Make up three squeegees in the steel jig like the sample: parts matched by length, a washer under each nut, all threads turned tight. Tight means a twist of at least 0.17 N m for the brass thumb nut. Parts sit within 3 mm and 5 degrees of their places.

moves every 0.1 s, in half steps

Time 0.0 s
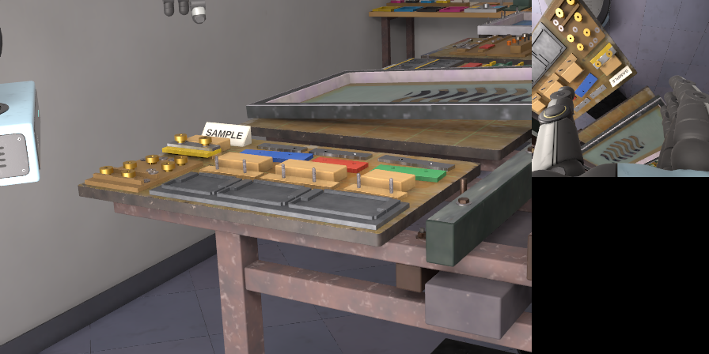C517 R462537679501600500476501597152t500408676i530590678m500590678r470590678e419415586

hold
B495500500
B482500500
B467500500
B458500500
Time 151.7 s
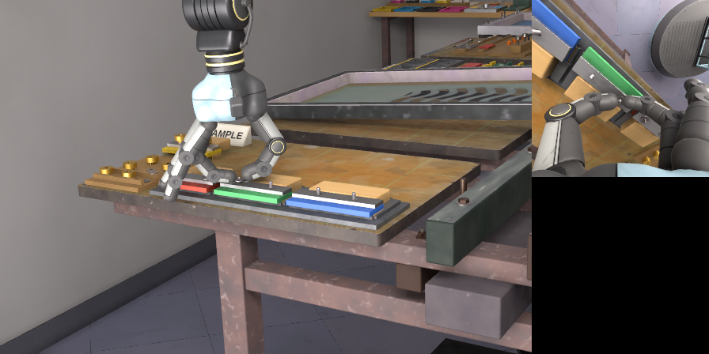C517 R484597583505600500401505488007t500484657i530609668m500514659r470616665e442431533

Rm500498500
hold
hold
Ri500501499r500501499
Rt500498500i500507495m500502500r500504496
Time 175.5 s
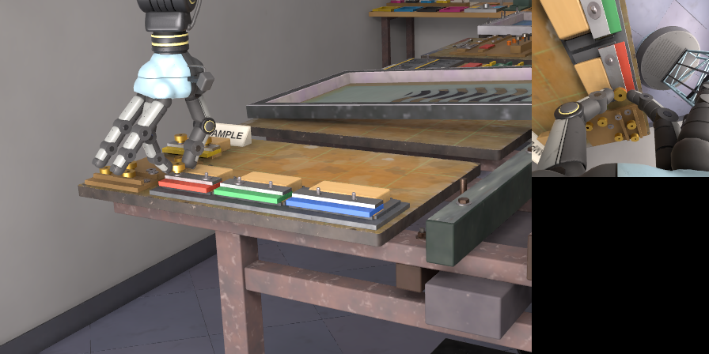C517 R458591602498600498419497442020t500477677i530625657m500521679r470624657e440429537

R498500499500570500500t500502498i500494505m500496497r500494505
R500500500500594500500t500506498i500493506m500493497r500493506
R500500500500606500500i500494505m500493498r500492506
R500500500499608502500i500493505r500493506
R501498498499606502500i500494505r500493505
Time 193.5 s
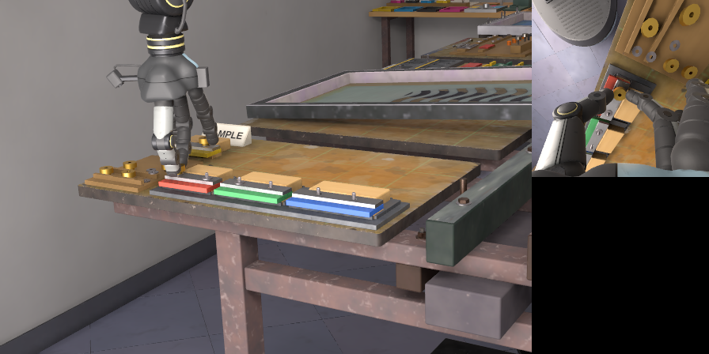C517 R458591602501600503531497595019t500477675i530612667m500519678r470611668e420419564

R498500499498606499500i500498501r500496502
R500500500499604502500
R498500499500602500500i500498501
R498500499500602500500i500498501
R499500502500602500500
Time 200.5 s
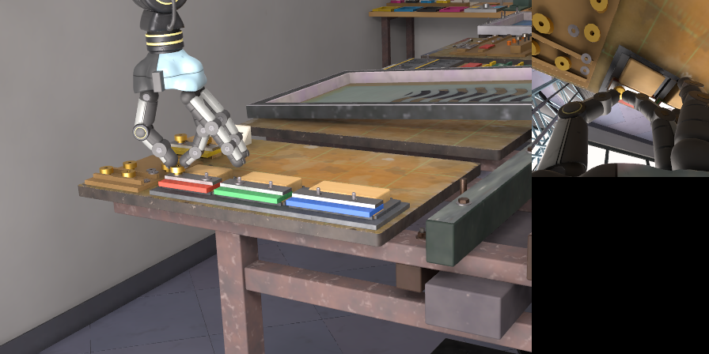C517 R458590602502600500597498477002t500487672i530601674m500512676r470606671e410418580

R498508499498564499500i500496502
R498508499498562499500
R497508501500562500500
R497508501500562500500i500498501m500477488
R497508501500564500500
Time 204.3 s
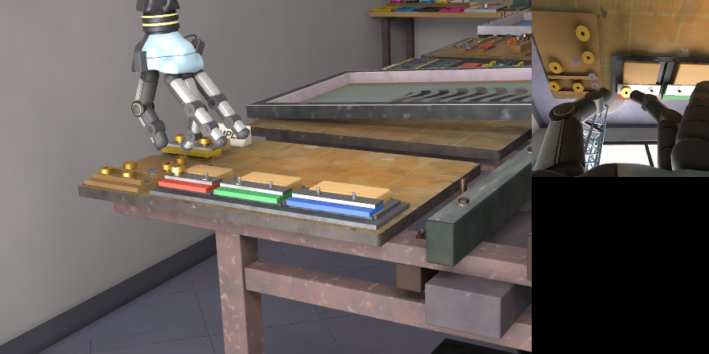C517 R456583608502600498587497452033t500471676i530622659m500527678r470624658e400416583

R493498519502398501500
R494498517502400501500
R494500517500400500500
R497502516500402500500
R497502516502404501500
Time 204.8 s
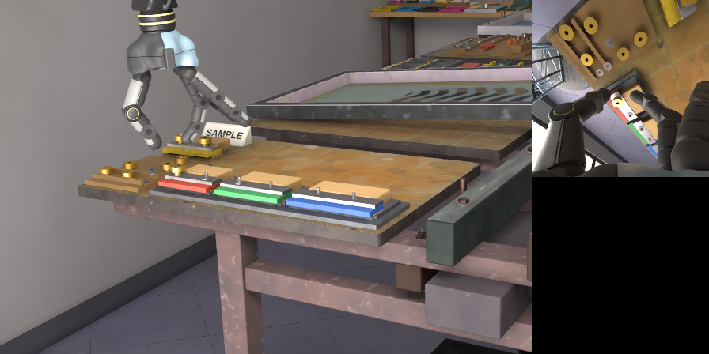C517 R455583613503600500590498543033t500471676i530622659m500527678r470624658e404415577

R495500515502404501500
R495502515502402501500
R495504515500400500500
R495504515500398500500
R495504515502398501500
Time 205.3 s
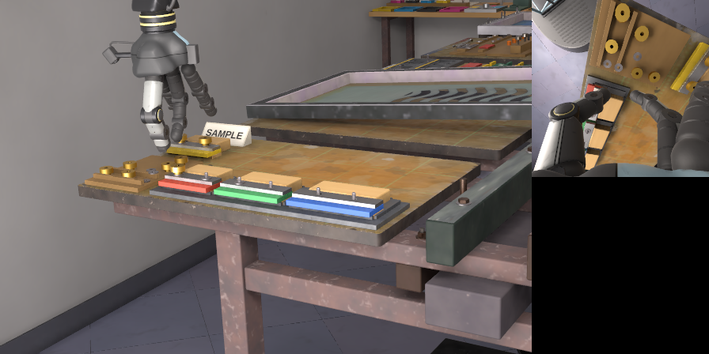C517 R454584617501600502520498598033t500471676i530622659m500527678r470624658e411416572

R495506515502398501500
R497508516500396500500e531510490
R496510518500394500500e533512491
R494512517502394501500e539516487
R495512515502396501500
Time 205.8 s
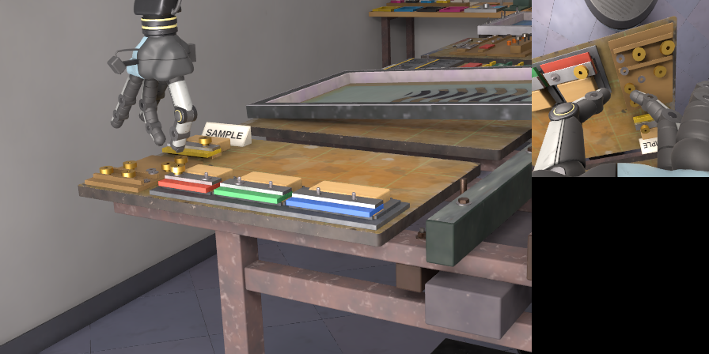C517 R452586622498600502430498571033t500471676i530622659m500527678r470624658e420419569

R495514515502396501500
R496518518501394498500
R496520518501396498500
R494520517500406500500
R495518515502424501500
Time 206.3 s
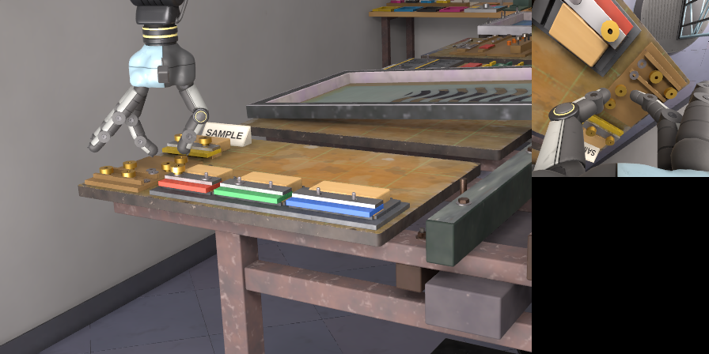C517 R451591626498600499401497484033t500471676i530622659m500527678r470624658e432426566

R497512507502458501500
hold
R498498499
hold
hold
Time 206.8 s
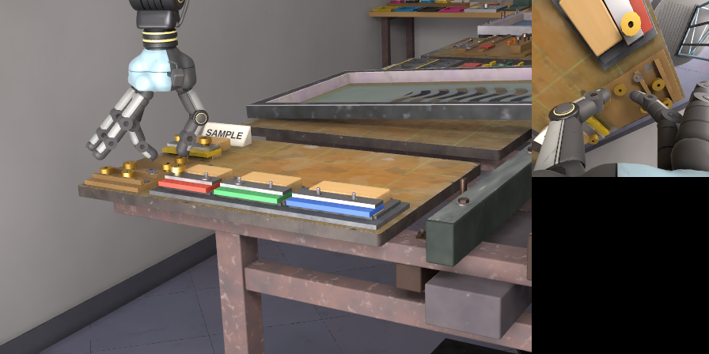C517 R451592627497600499406497466033t500471676i530622659m500527678r470624658e435427565

R500500500
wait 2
R500502500
R500506500
R498510499498498499500
R497510501
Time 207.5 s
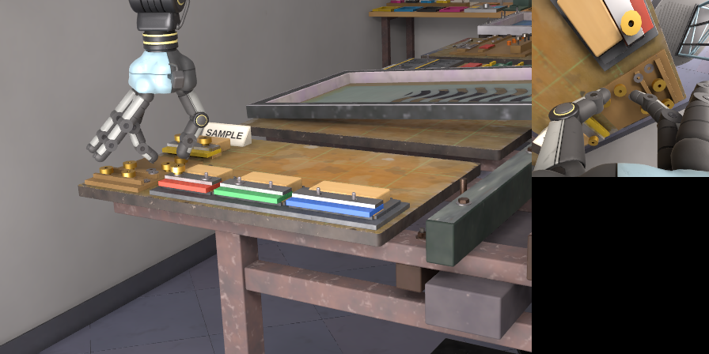C517 R451593627497600499406497465033t500471676i530622659m500527678r470624658e436428566

R499510502
R500512500
R501512498
R500512500
R500512500
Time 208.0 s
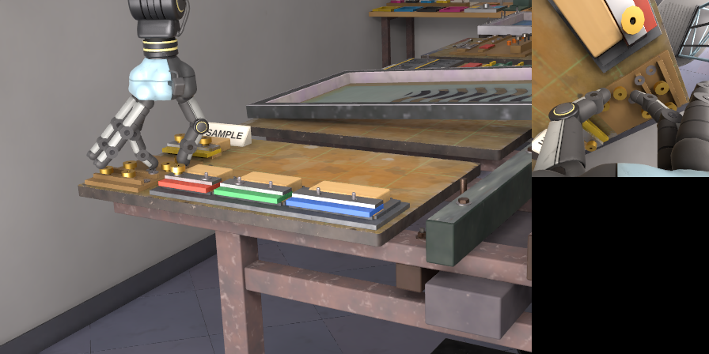C517 R451596627498600499406497465033t500471676i530622659m500527678r470624658e437430569

R500512500
hold
R498500499
hold
Rt500499500
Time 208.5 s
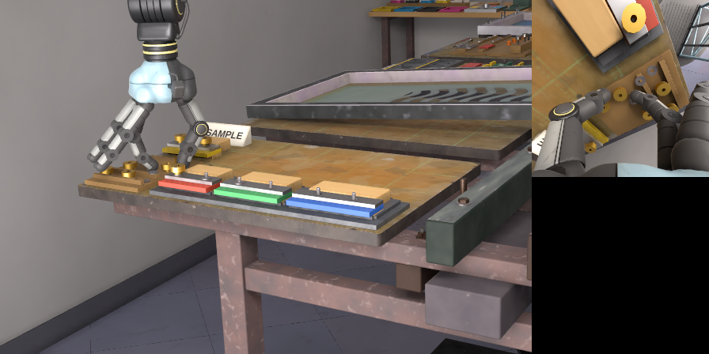C517 R451597628498600499406498465033t500471676i530622659m500527678r470624658e438430569

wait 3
R501500498t500503500i500502498m500496500
Rt500507500m500495500
Rt500504500m500495500
Rt500504500i500503497m500495500
Rt500504500m500495500
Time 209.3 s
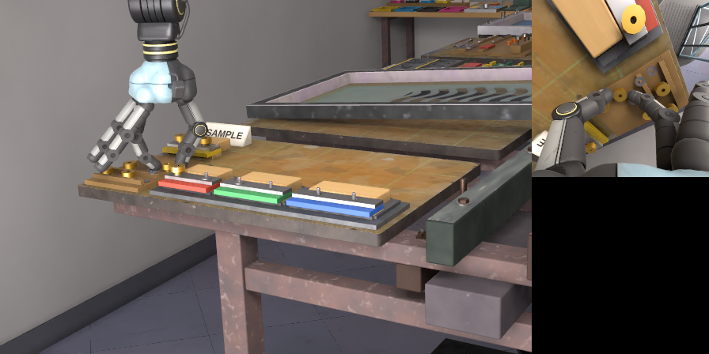C517 R451597627498600499406497465023t500475676i530621660m500522678r470624658e438430569

Rt500504500m500496500
Rt500501500m500498499
Rt500502499i500501499m500495498r500498501
Ri500498501r500496504
Rt500504499i500497502m500494498r500495504
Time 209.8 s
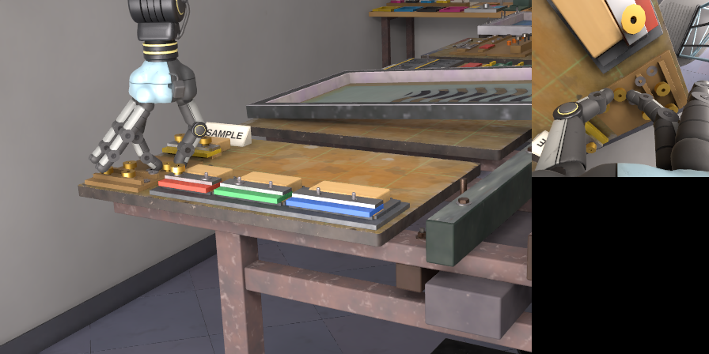C517 R451597627498600499406497465020t500476676i530619662m500520678r470620661e438430569

Ri500498501r500497502
Ri500501499r500497502
Ri500503498r500495504
R500494500r500494504
R501484498
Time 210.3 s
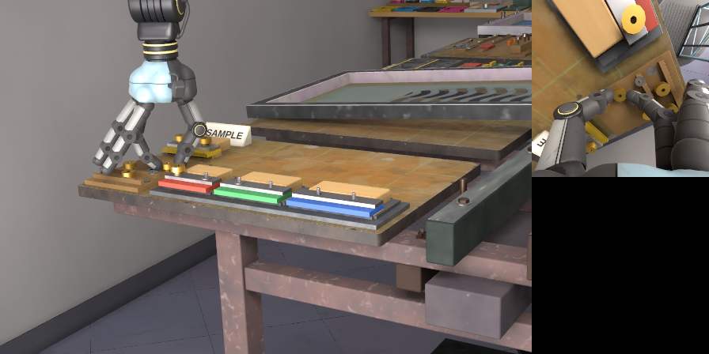C517 R451597627498600499406497465019t500477676i530614666m500520678r470613666e438430569

R502472495502498501500
R504464491502496501500r500497502
R509462484500494500500
R514464474500492500500
R523470460500490500500
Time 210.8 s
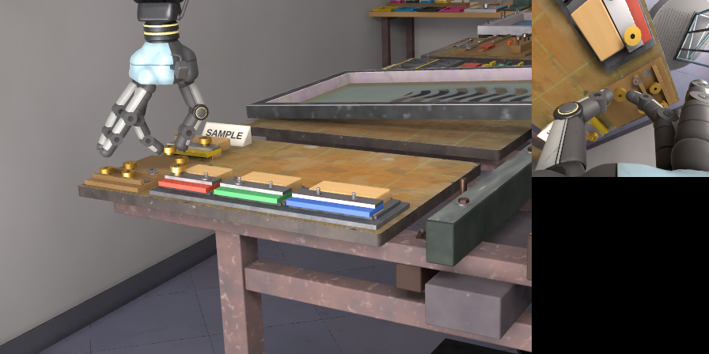C517 R453588624498600499408498461019t500477676i530616665m500520678r470608669e433425560

R533480442500486500500
R540490432500484500500
R545498426500482500500
R544500428500480500500
R540500432500482500500
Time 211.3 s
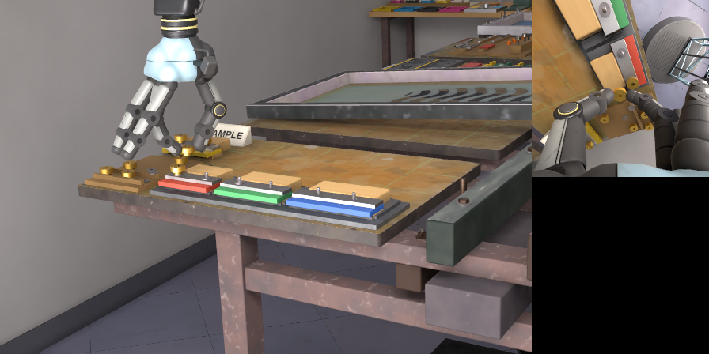C517 R463585606498600499415498447019t500477676i530616665m500520678r470608669e432424546

R534502441500488500500
R527506451500492500500
R521510463498494499500
R516512474498496499500
R508508486
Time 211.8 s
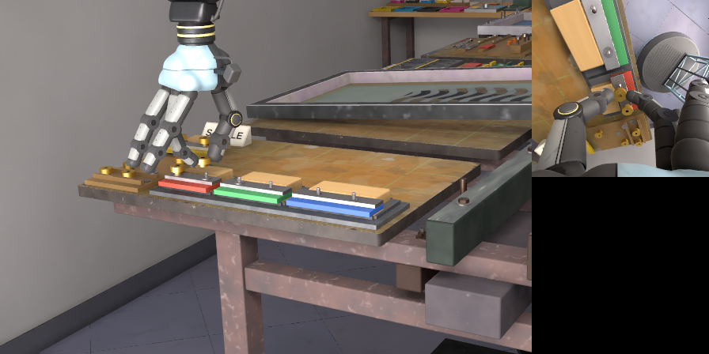C517 R470587594498600499420497440019t500477676i530616665m500520678r470608669e434425537

R502504495
hold
hold
hold
hold
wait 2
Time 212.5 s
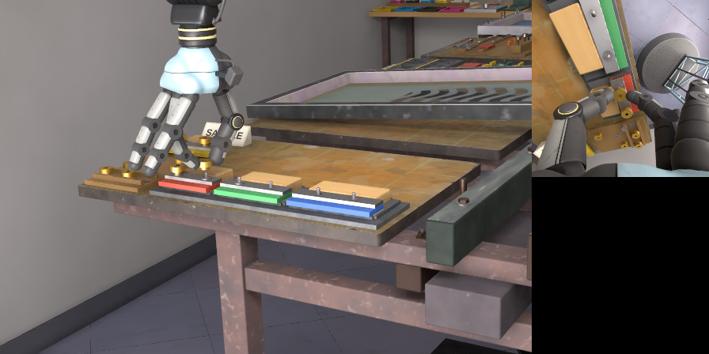C517 R470588593498600498420497440019t500477676i530616665m500520678r470608669e434425537

R500500500500498500500
R502502501
R502504501
R500504500
R500506500
